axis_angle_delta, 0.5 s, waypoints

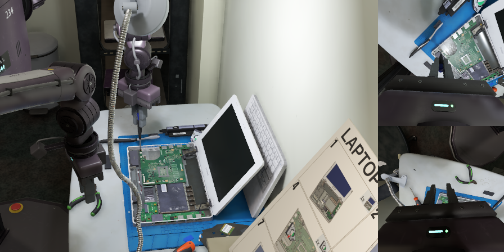R 365 -161 150, 0 0 -100, -64 77 0, 26. L 386 170 117, 0 0 -100, 91 -41 0, 11. Base. Camera 718 -893 916, -14 79 -59, 98 21 4

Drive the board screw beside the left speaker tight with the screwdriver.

right position: 0.0 0.0 0.0
left position: 0.1 0.0 0.1; rotation: 0.00 0.00 -1.00 11.3; gripper: 0.0
base: 0.0 0.0 0.0
